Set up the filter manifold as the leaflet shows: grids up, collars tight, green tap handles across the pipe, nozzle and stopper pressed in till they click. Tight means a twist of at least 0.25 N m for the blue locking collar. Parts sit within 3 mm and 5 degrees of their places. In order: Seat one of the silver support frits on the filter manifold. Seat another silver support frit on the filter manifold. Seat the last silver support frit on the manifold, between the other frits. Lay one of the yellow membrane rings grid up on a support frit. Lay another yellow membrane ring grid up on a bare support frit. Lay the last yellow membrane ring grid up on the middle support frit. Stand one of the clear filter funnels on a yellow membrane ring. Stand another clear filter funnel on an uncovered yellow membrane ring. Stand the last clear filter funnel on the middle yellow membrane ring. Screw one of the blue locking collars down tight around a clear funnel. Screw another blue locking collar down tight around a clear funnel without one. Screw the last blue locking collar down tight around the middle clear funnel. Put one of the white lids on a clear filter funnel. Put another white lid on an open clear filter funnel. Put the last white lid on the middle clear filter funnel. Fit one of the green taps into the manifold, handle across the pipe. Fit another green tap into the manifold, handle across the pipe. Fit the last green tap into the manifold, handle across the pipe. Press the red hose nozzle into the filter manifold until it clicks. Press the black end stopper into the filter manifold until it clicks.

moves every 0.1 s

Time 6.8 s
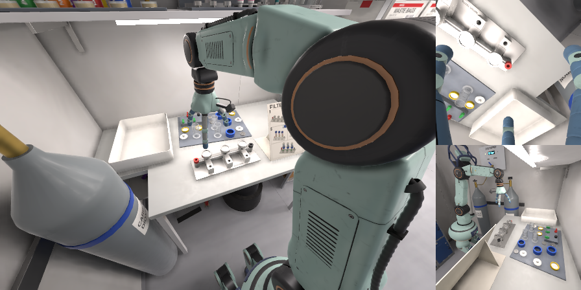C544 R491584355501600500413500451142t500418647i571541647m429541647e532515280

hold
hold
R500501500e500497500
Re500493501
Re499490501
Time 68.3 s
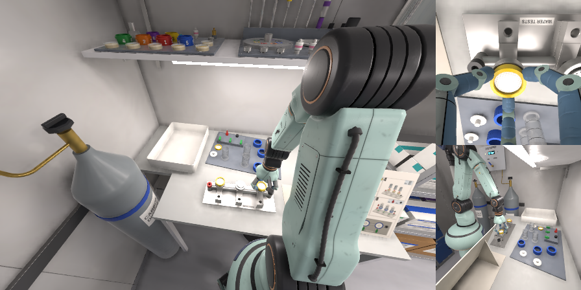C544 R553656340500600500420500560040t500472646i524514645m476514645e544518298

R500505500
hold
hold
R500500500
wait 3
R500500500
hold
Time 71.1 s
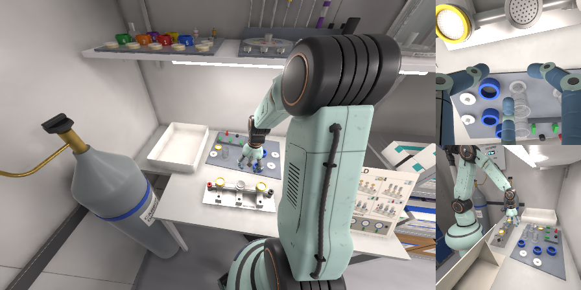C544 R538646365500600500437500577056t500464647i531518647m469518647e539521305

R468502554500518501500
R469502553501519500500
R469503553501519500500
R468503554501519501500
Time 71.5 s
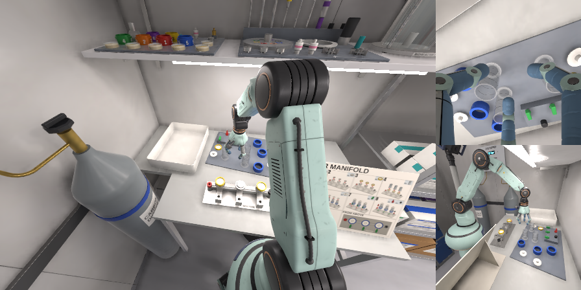C544 R524646389501600499461501592056t500464647i531518647m469518647e533533320

R469502553501518501500
R469502553501517501500
R470503552501516501500
R471503549501515501500
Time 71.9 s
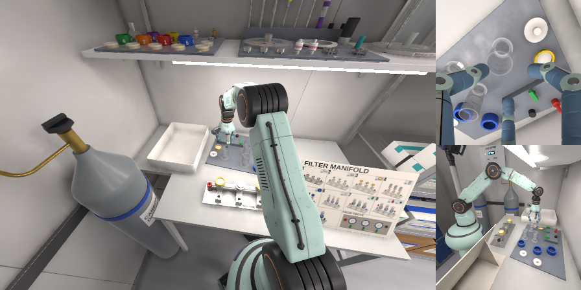C544 R511647412500600499486501599056t500464647i531518647m469518647e526550335

R477504541501512501500
R481506533501509500500
R488508522501505500500
R493509512
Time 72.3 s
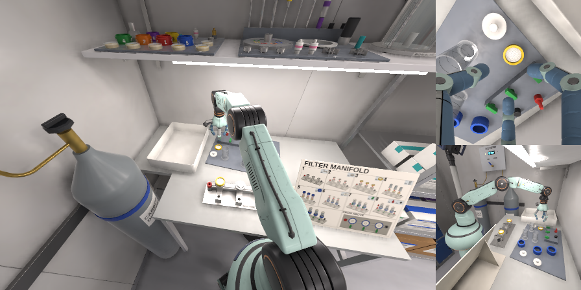C544 R502649426500600499500501600056t500464647i531518647m469518647e522569344

R497505505
R499502502
hold
hold
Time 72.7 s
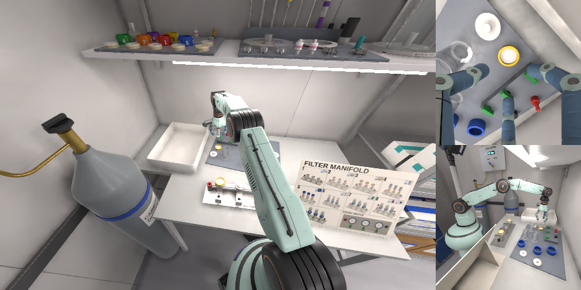C544 R501651428500600500500500600056t500464647i531518647m469518647e521572345

R501510501
R502521501
R502532501
R501539501
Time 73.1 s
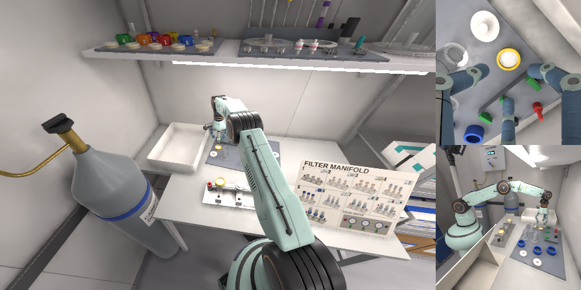C544 R502659428500600500500500600056t500464647i531518647m469518647e521575347

R500541500
R500535500
R500525500
R500517500
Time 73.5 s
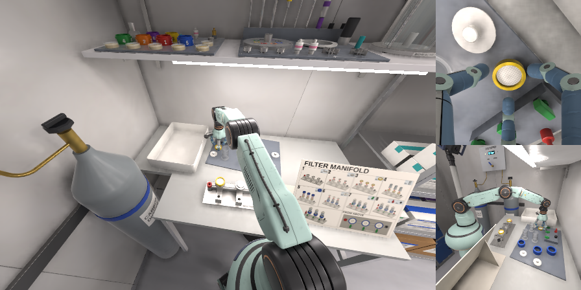C544 R502674428500600500500500600056t500464647i531518647m469518647e521583349

R500509500
hold
hold
Rt500506500i495497500m504498500
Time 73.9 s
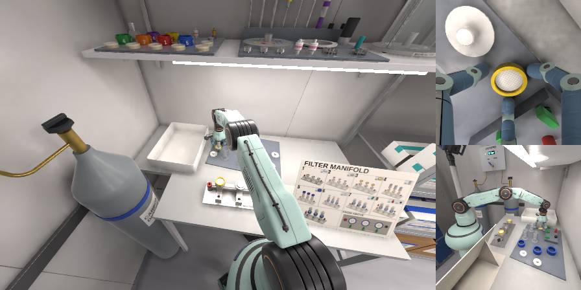C544 R502676428500600500500500600056t500464647i531518647m469518647e521584349

Rt500510500
Rt500505500m505498500
Rt500505500i495497500m505498500
Ri494497500m504497500
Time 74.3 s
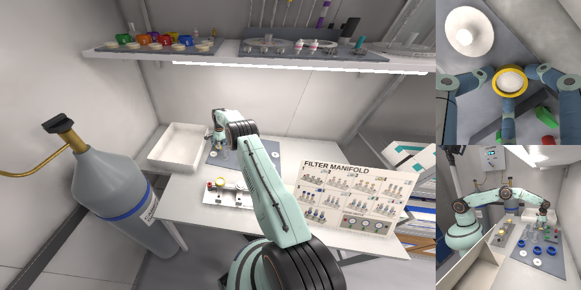C544 R502676428500600500500500600045t500472647i528516647m474515647e521584349

Rt500502499i496498498m502498499
Rt500507498i490494496m509495497
Rt500512496i484491493m515492494
Rt500513495i483490493m517491493
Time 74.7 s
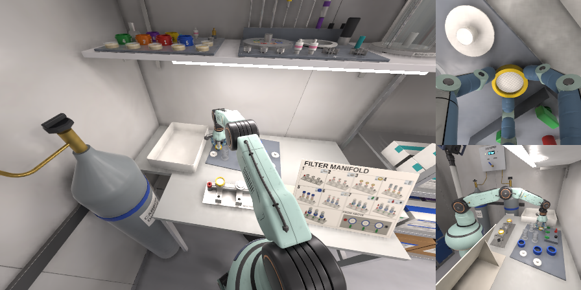C544 R502676428500600500500500600041t500473646i526515646m475515646e521584349

hold
R500498500
R500490500
R500478499
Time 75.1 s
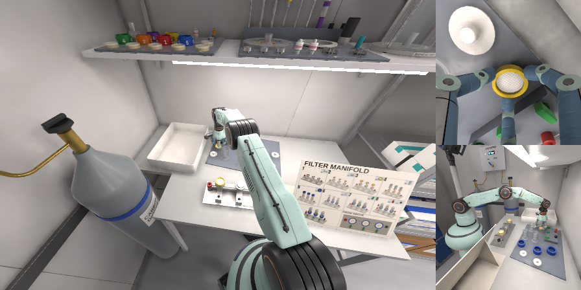C544 R502673428500600500500500600041t500474646i526515646m475514646e521583349

R501463497500496500500
R502452493500492500500
R505450484500489500500
R508454474499486500500
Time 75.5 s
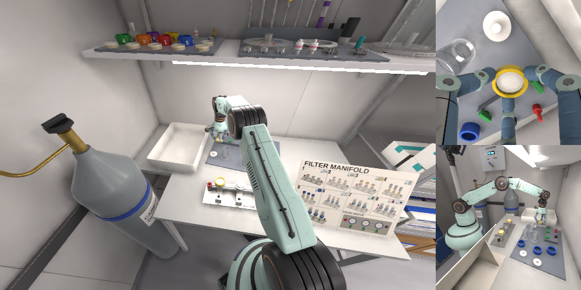C544 R504653423500600501487499599041t500474646i526515646m475514646e522567344

R512466461499484500500
R516478449499483500500
R519489442499482500500
R520496438499481499500
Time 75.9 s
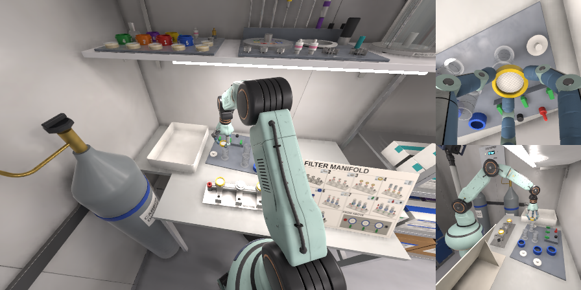C544 R511645400499600501461499592041t500474646i526515646m475514646e526542329

R520501437499481499500
R519503438499481500500
R519504438499482500500
R520505438499482499500
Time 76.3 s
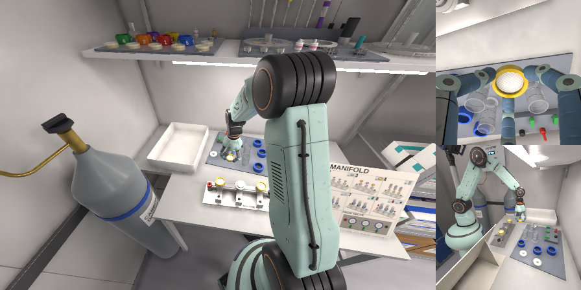C544 R519647373499600501437499578041t500474646i526515646m475514646e531527312

R519505439499483499500
R518505443499485499500
R515505451499488499500
R512507461499491500500
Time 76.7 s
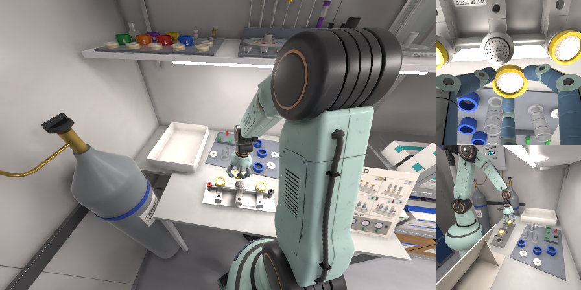C544 R526649350500600501422499563041t500474646i526515646m475514646e534518299

R509509473499495500500
R506509484
R502506493m517492492
hold
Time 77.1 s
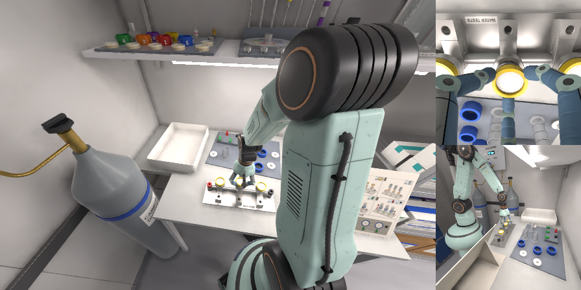C544 R528652344500600500421500561041t500474646i526515646m475515646e535517296

hold
hold
R501505499
R502511498
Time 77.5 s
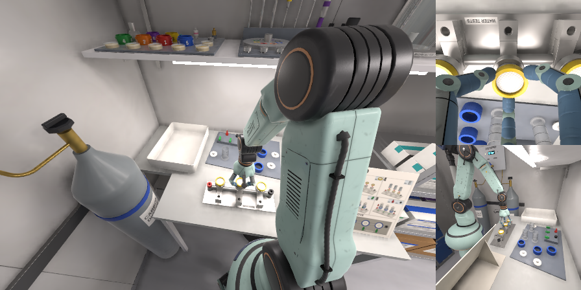C544 R529654344500600500421500561041t500474646i526514646m476515646e535518297

R502512499
R501509500
hold
hold
hold
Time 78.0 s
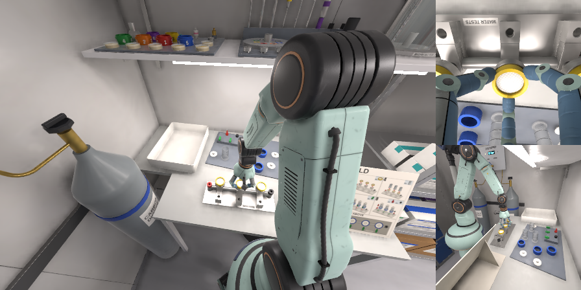C544 R529656343500600500421500561041t500474646i526514646m475515646e534519300

R500500500
hold
hold
Ri483492494m516491494
Rt500510496i485493494m513493495
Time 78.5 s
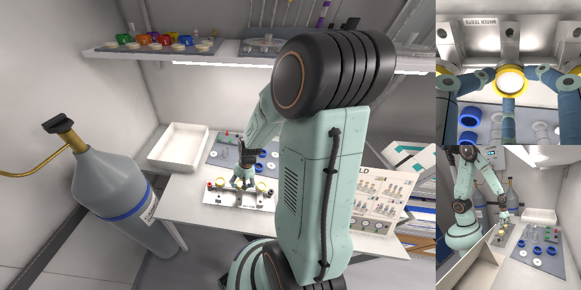C544 R529656343500600500421500561041t500474646i526515646m475515646e535519300

Rt500504498i494497498m506497498
Rt500499500i501500500m500501500
Rt500497500i503501500m498501500
Rt500495500i504502500m496502500
Rt500490500i507504500m493504500
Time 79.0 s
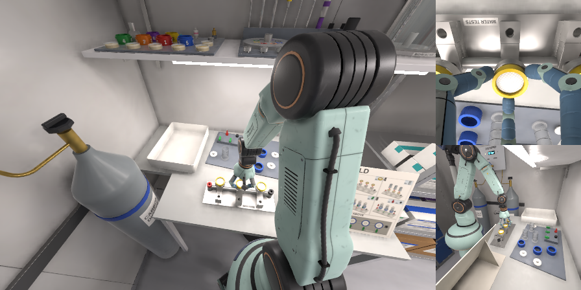C544 R529656343500600500421500561048t500469646i529516647m472516646e535519300

Ri505503500
Ri503502500m496502500
hold
R499493503
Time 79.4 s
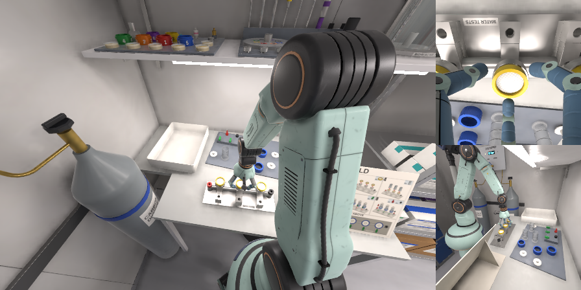C544 R529656343500600500421500561060t500462646i533519647m467519646e535519300

R498484507t500500501
R495480520500499500500
R490482537
R486489551
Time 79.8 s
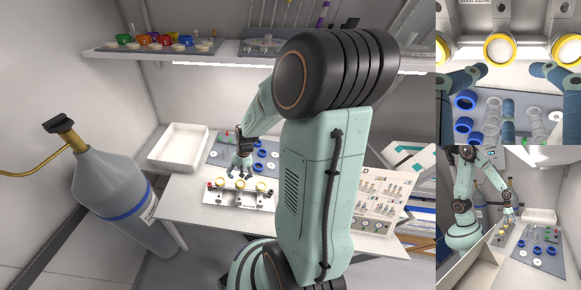C544 R526648355500600500420500560060t500462647i533519647m467519646e534519299

R484496559
R484500560500499500500
R484501559
R485501558
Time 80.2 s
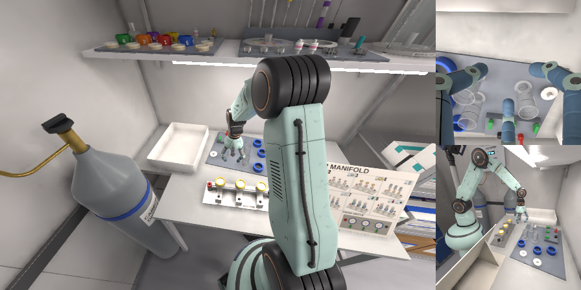C544 R519648381500600499420501560060t500462647i533519647m467519646e531528315

R485501556501499500500
R487502549
R489504539
R493506528
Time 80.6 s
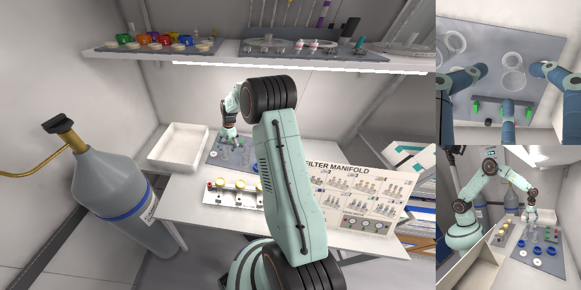C544 R514649401501600499419501559060t500462647i533519647m467519646e528541328

R496508518
R498506508
R499503502
hold
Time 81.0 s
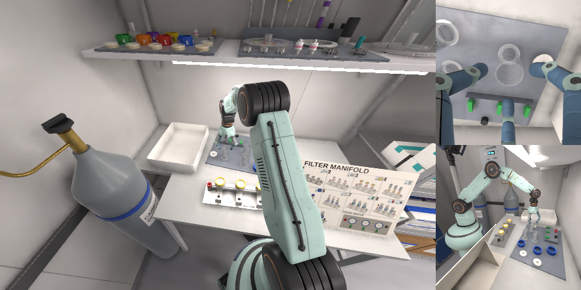C544 R513651405500600500419501559060t500462647i533519647m467519646e527545331

hold
R500507500
R499516500
R499526500
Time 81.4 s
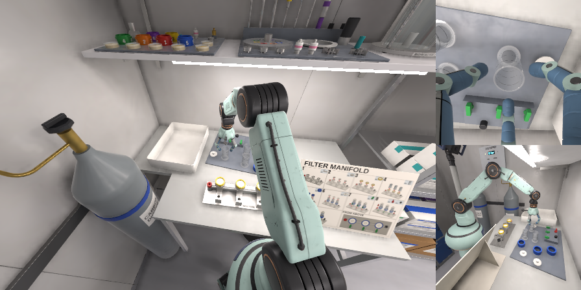C544 R513655405500600500419500559060t500462647i533519647m467519646e527546333

R499532499
R500532499
R500527500
R500520500
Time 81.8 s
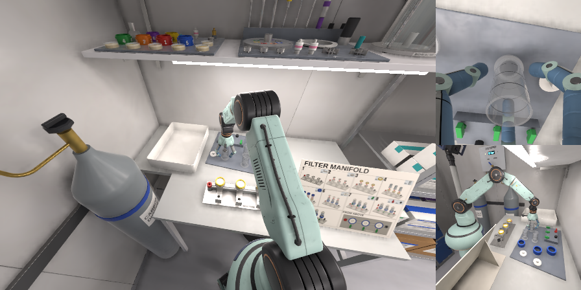C544 R512668405500600500419500559060t500462647i533519647m467519646e526553337

R500513500
R500507499
hold
R500500500
hold
Rt500507500i495497500m504497501
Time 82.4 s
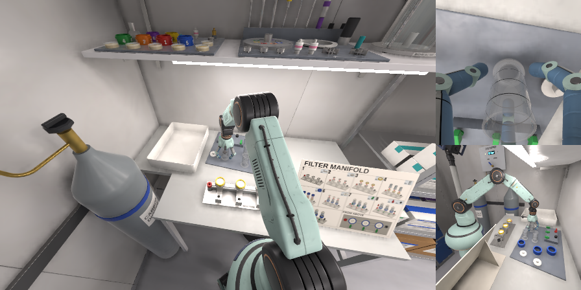C544 R512671404500600500419500559060t500462647i533519647m467519646e525555338

Rt500512500i489494500m510494501
Rt500508500m510494500
Rt500506500i495498500m505497500
Rt500502499i498499499m502499499
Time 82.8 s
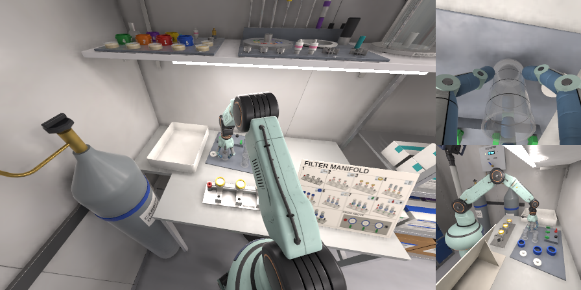C544 R512671404500600500419500559041t500472647i525514647m475514647e525555338

Rt500507497i493496497m507497497
Rt500510496i488493495m512493495
Rt500511496i487492494m513492494
R500499499t500512496i485490493m515491494
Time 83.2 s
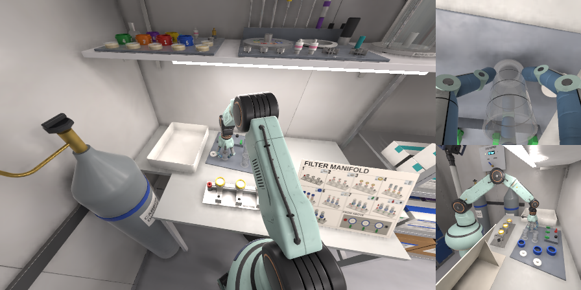C544 R512671404500600500419500559038t500474646i524514646m477513646e525555338

R499492495t500513495i483490492m516491493
R498483489t500514494i482489492m518490492
R496476475
R494472461
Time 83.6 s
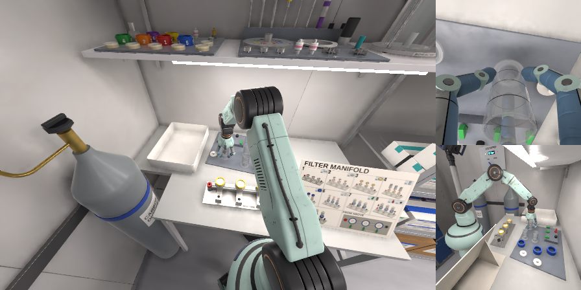C544 R512665399500600500419500559037t500474646i523514646m477513646e525547333

R492471451
R492471446
R491470444499501500500
R492471445
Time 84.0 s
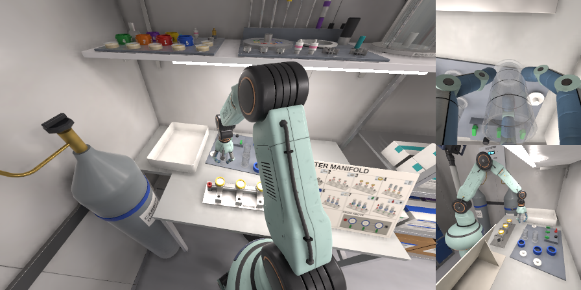C544 R508652376500600501420500559037t500474646i523514646m477513646e525530315

R492471445
R492474447499500500500
R493484454
R494495462499501500500
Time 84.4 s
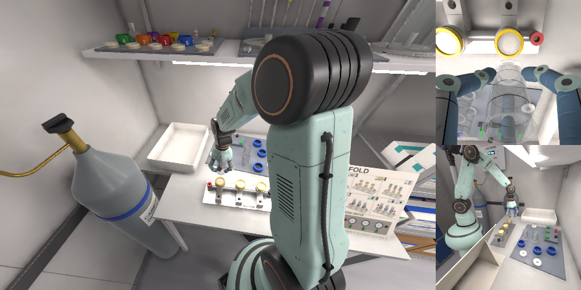C544 R505642354500600501420499560037t500474646i523514646m477513646e528518296

R496506477
R498511490
R500509497
hold
